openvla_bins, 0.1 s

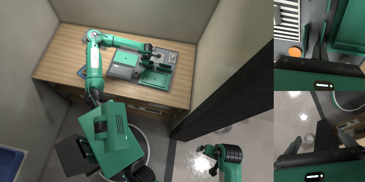R 375 333 855, 1 39 92, -90 -40 18, 110. L 80 -217 1373, 2 39 92, -29 89 -36, 2. Base. Camera 2014, -1 -39 -92

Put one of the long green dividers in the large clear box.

128 128 128 128 128 128 255 128 125 121 128 128 128 0 128 128 128
